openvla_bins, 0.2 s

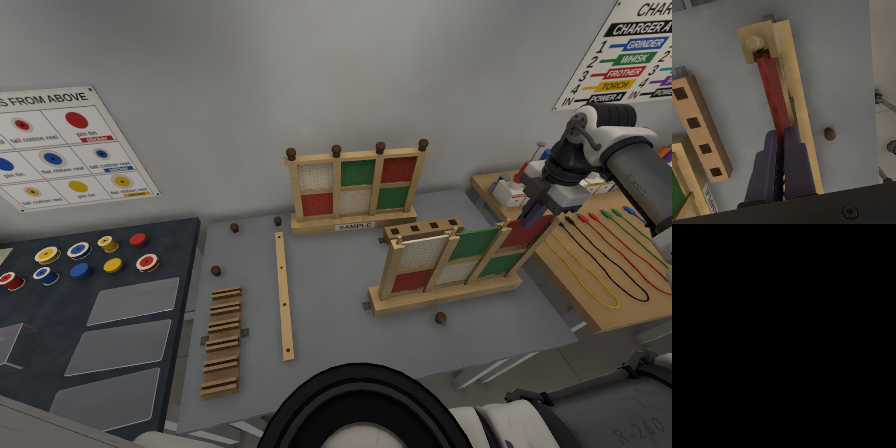R 423 -10 606, -1 67 74, 19 73 -66, 4. Base. Head 14 48. Camera 1454, 0 -67 -74

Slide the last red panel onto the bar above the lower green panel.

128 133 134 128 128 128 0 128 128 128 128 128
